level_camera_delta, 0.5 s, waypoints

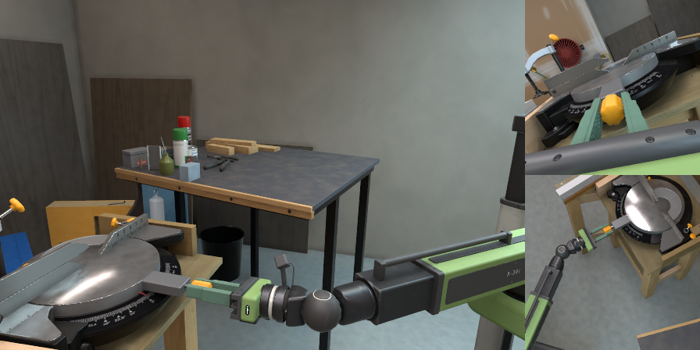R -132 429 691, -96 0 30, 29 20 94, 29. Camera 1300, 0 26 97, 100 -1 0

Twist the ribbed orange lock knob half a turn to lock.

R500500500367500541471
